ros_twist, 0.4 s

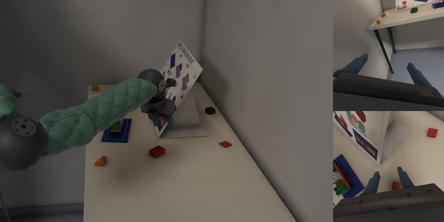R 745 -350 867, 38 30 -87, 61 -79 -1, 50. L 328 241 771, 93 0 -37, -17 -88 -44, 110. Base. Camera 189 -1499 1471, 41 82 -40, 90 -43 3

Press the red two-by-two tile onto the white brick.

right_twist: {linear: {x: 0.174, y: -0.157, z: -0.024}, angular: {x: 0.00, y: -0.04, z: -0.59}}
right_gripper: {position: 0.050}
left_twist: {linear: {x: 0.000, y: 0.000, z: 0.000}, angular: {x: 0.00, y: 0.00, z: 0.00}}
left_gripper: {position: 0.110}
cmd_vel: {linear: {x: 0.000, y: 0.000}, angular: {z: 0.000}}
